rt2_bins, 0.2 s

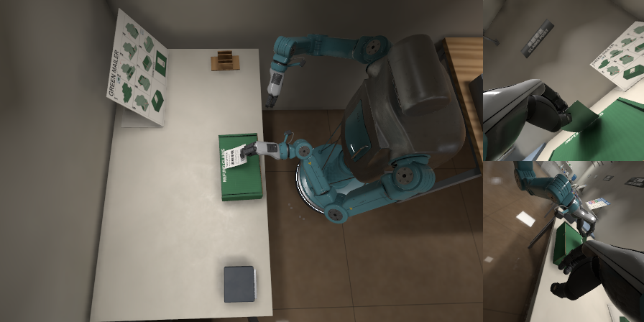R 474 -177 138, 9 6 -99, 36 93 9, 30, tips 15 25 124, 21 71 126, 4 70 125. L 607 63 152, 74 1 -67, -67 -1 -74, 0, tips 15 -42 123, 20 -53 124, 4 -54 124. Base. Camera 676 445 1218, -5 -31 -95, -100 7 3

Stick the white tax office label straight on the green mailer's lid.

0 153 155 127 123 125 127 171 128 128 128 128 128 128 128 128 128 119 128 113 128 128 128 255 128 128 128 128 128 128 128 128 128 128 128 128
